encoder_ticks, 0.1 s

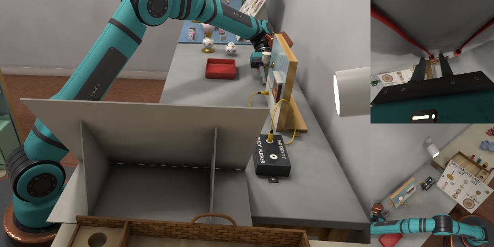R joints -41 39 75 -44 99 129, 795 430 15, 12 -81 -58, 99 14 0, 33. Camera 551 -657 515, -6 84 -54, 100 7 0
1585,2495,2897,1543,3178,3515,33

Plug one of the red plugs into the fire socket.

1585,2494,2899,1547,3175,3515,0
